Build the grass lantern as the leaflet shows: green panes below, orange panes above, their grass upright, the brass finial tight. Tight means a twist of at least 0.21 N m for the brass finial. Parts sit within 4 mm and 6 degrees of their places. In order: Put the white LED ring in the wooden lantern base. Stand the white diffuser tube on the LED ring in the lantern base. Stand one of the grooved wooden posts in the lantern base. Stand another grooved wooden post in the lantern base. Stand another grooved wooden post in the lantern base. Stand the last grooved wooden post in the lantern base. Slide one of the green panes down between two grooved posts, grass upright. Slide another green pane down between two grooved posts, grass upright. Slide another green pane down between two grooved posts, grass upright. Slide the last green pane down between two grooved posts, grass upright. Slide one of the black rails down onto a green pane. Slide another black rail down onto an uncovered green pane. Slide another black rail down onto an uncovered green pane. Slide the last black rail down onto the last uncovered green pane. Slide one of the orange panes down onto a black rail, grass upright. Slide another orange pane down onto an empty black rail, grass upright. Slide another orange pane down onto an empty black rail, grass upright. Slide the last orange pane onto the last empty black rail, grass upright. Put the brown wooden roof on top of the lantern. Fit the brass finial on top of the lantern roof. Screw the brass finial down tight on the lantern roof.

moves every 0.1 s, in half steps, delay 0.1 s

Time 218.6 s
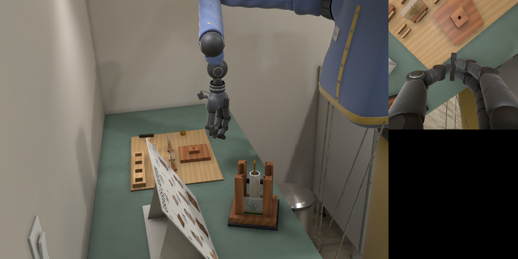C524 R512672619497600506554497584006t500484676i515513677m485513678e509549713

R533460381504486500500e439470372
R531460380503484499500e450474371
R530460382503484499500e459476375
R530460382502486501500e468476370
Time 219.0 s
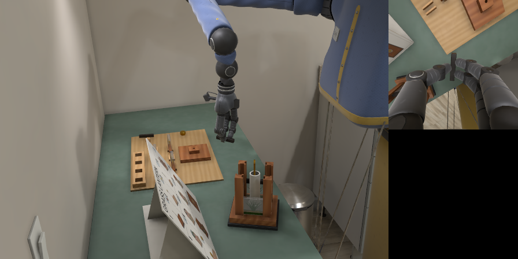C524 R519663592496600509544494590006t500484676i515513677m485513678e497542681

R532460385504486502500e474474370
R532460383504484500500e482474367
R531462380503484499500e491476373
R530462382503486499500e500464377
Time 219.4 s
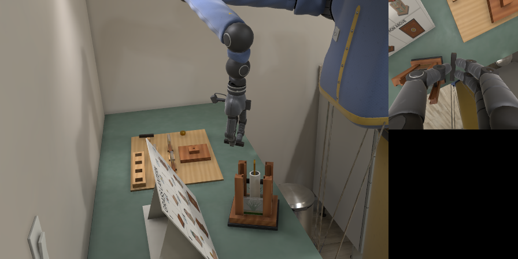C524 R525655566494599511533491594006t500484676i515513677m485513678e492535650

R531466387503488499500e514440370
R529472390503488499500e522438376
R529484390502488501500e530438378
R528502392500492500500e530464384
